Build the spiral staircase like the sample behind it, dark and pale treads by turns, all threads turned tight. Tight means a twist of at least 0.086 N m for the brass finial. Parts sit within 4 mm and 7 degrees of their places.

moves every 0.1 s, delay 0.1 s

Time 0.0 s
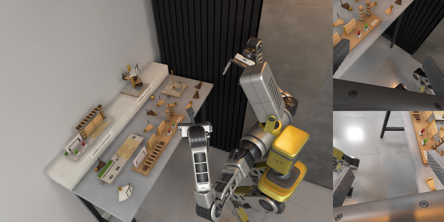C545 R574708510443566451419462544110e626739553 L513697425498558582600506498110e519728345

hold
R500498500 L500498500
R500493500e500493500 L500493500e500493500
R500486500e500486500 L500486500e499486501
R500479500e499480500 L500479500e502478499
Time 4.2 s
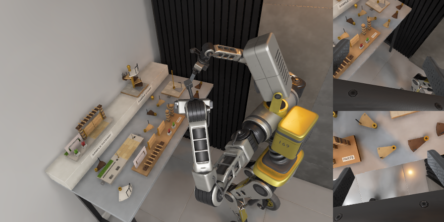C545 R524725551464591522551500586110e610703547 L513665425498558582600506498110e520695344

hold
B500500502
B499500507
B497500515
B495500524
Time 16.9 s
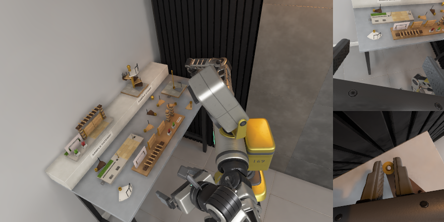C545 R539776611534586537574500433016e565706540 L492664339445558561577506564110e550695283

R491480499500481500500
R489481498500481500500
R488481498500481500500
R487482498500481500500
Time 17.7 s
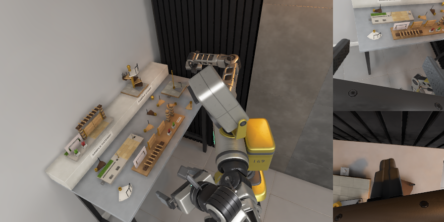C545 R529760610508586550599500483000e578700536 L492664339445558561577506564110e550695283

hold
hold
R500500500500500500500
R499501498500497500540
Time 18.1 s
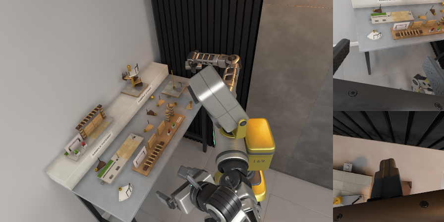C545 R528759609507586550599500486000e579701536 L492664339445558561577506564110e550695283

R495505495500490500540
R491509492500484500540
R490511490500482500540
R490512490500482500539
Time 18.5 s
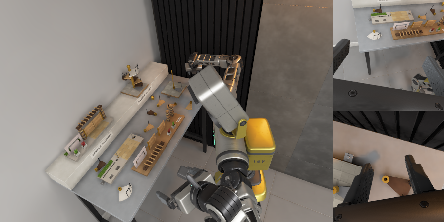C545 R525762607498586550600500503063e581700535 L492664339445558561577506564110e550695283

R491512490500482500500
R490512491500481500500
R491513492500482500500
R493514493500482500500
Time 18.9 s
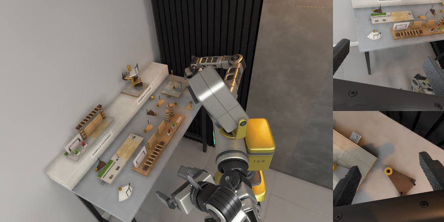C545 R521768603484586548594500533088e584700534 L492664339445558561577506564110e550695283

R494515494499482500500e504506499
R496513496500484500500
R497508498500491500500
hold
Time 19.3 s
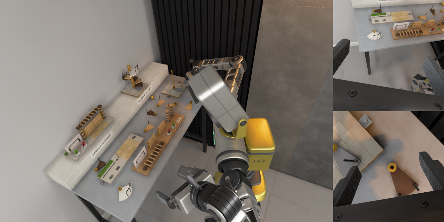C545 R519773601474586543585500552088e585701534 L492664339445558561577506564110e550695283

hold
hold
R501510500500501500460
R501522500500502500460
R501528500500502500468
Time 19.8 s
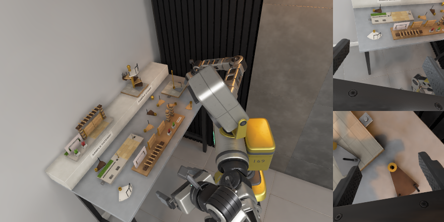C545 R519776601474587543586500551055e584702534 L492664339445558561577506564110e550695283

R501527500500502500500
R500521499
R500514500
R500508500
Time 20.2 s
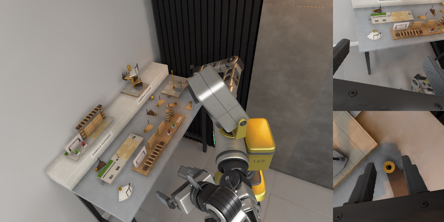C545 R519785601475587544587500549039e581703536 L492664339445558561577506564110e550695283

hold
hold
R500500500500500500461
hold
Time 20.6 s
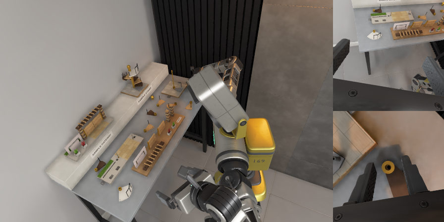C545 R519788601475587544587500549039e580703536 L492664339445558561577506564110e550695283

hold
hold
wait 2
R500490500500498500500
R499478500500495500500
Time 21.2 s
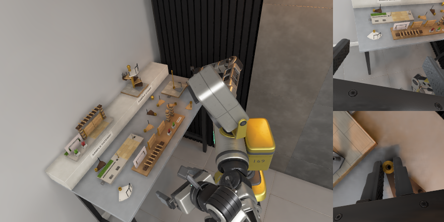C545 R519787601475587543587500550016e580703536 L492664339445558561577506564110e550695283

R497465500500490500500e515498494
R493457499500485500500e516499493
R488453499500483500500e511500495
R483454500500482500500e501502500
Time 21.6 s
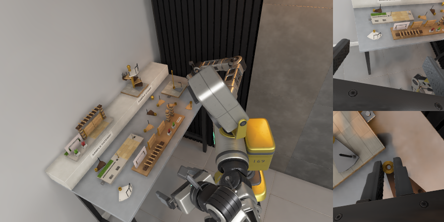C545 R517772601469587539577500563016e586702533 L492664339445558561577506564110e550695283

R477457500500482500500e494505503
R472459499500482500500e486504506
R468462499500482500500
R466465499500482500500
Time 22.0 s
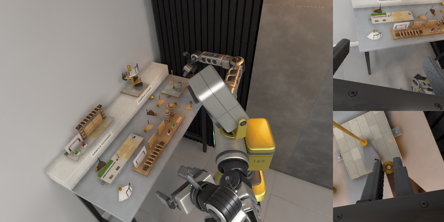C545 R509755601460587530561500579016e583703535 L492664339445558561577506564110e550695283

R464466499500482501500
R464468500500482500500
R467474499500485500500
R473481499501488500500
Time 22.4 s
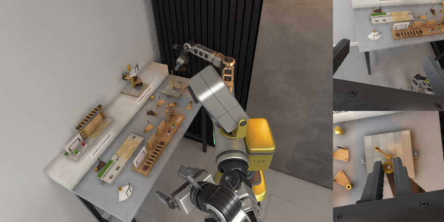C545 R492739600453587517534501594016e565706540 L492664339445558561577506564110e550695283

R485489500501493500500
hold
hold
hold
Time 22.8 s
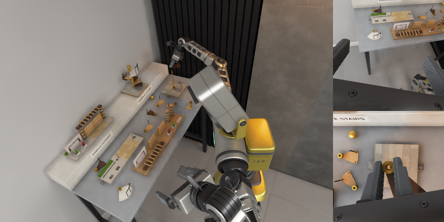C545 R487735600452587513526500596016e559706541 L492664339445558561577506564110e550695283

R500507499
R500513499
R500514499500500501500
R501512499
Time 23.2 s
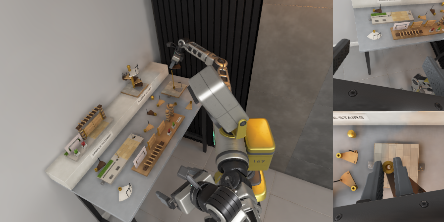C545 R486739600452587513526500596016e561706541 L492664339445558561577506564110e550695283

R501510500
R500510500
R500512500
R500514500
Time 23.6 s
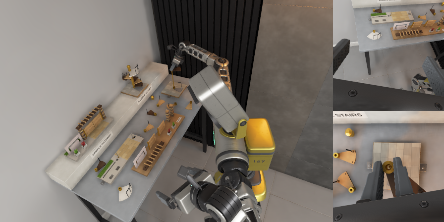C545 R487743600451586513526500596016e562706541 L492664339445558561577506564110e550695283

R500520500
R500527500
R500531500
R500532500
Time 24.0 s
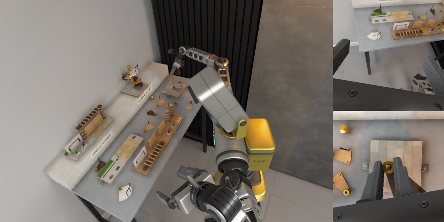C545 R486751600451586513526500596016e563706540 L492664339445558561577506564110e550695283

R500532499
R500530500
R500525500
R500518500
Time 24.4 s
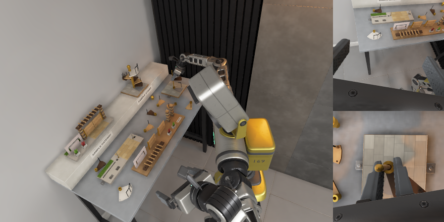C545 R486766600451586513526500596016e562707541 L492664339445558561577506564110e550695283

R501513499
R500510500
R500510500
R500509500
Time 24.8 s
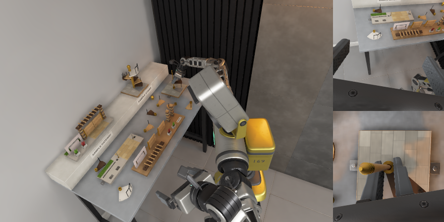C545 R486771600451586513526500596016e561708541 L492664339445558561577506564110e550695283

R501506500
hold
hold
hold
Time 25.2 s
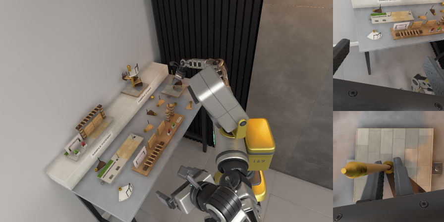C545 R486774600451586513526500597016e560708541 L491664339445558561577506564110e550695283

R500505500
R500511500
R500513500
R500511500
R500508500
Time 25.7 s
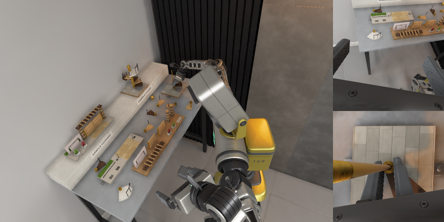C545 R486778600451586513526500596016e559709541 L492664339445558561577506564110e550695283

R500505500500500500518
hold
hold
hold
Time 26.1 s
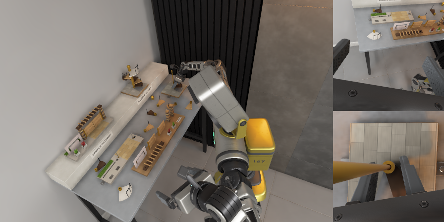C545 R486780600451586513526500597034e558709541 L492664339445558561577506564110e550695283

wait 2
R506490498500501500500
R511480496500502500500
R512469489500508499500e531488497
R508463480500515499500
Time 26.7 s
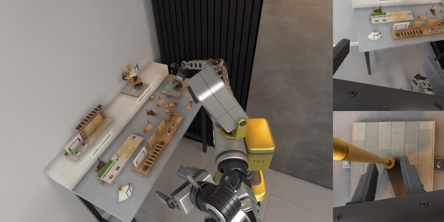C545 R489775599452586515529500596034e566706540 L492664339445558561577506564110e550695283

R499464470500518500500
R490471463500519500500
R482479458499519500500
R479483456499519500500
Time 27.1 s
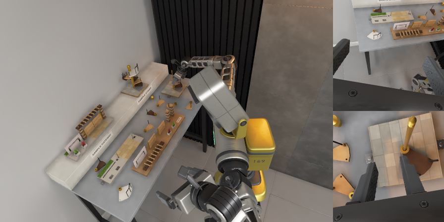C545 R489762587457586525550499587034e574701538 L492664339445558561577506564110e550695283

R477487456499519500500
R476490456499519500500
R474493456499519500500
R474494456500519500500
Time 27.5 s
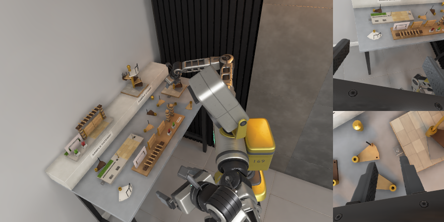C545 R477755567466587537574500568034e566703540 L492664339445558561577506564110e550695283

R474497456500519500500
R474498456499520500500
R474501456499520500500
R474502456500519499500e442520490
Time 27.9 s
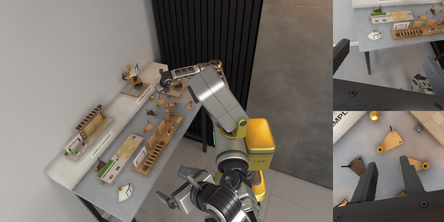C545 R466753548478587544590501544034e545713540 L492664339445558561577506564110e550695283

R473504456500519499500
R473505457500519500500
R474510456499519500500
R474512457500518500505e449506471
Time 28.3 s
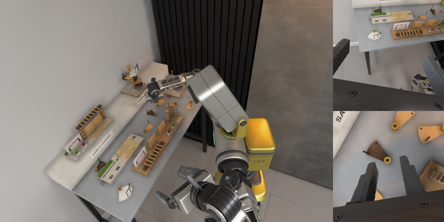C545 R455755531490587548598500521034e526718535 L492664339445558561577506564110e550695283

R474514457500518500500e454496470
R475516458500519500500e457492467
R477522460499519500500e461492465
R479526465499518500500e467494465
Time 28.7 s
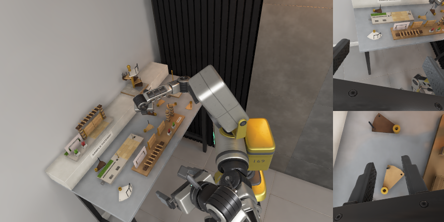C545 R443762511506587549599500490039e500718518 L492664339445558560577506564110e550695283

R485526476500514501500e477500472
R491523486500510501500
R497514494500506500500
R499505498
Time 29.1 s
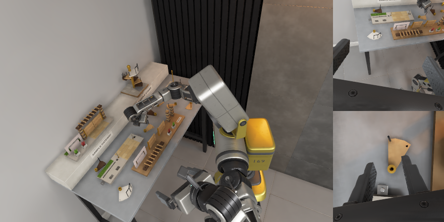C545 R437772502515587547596500470039e493719509 L492664339445558561577506564110e550695283

R500500500
hold
hold
hold
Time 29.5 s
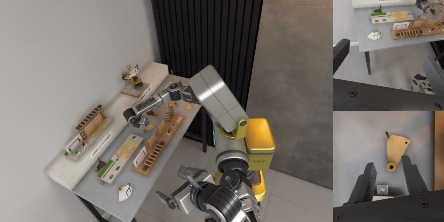C545 R437773502515587547595500470039e493719509 L492664339445558561577506564110e550695283

R499511500499501501500
R499522500499502501500
R499529500500502500500
R499528500500502500500
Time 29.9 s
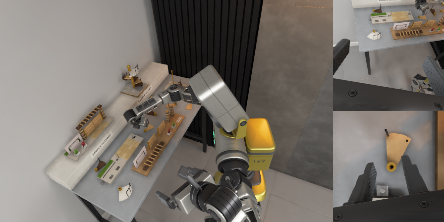C545 R437777502515588546595500468039e493721508 L492664339445558561577506564110e550695283

R500522499
R500514499
R500508500
hold
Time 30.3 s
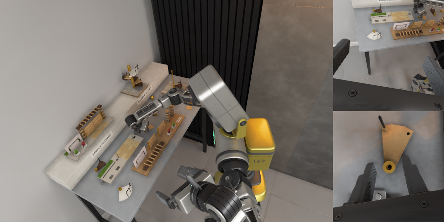C545 R437787502516588545594500467039e493726506 L492664339445558561577506564110e550695283

hold
R500500500500500500461
hold
hold
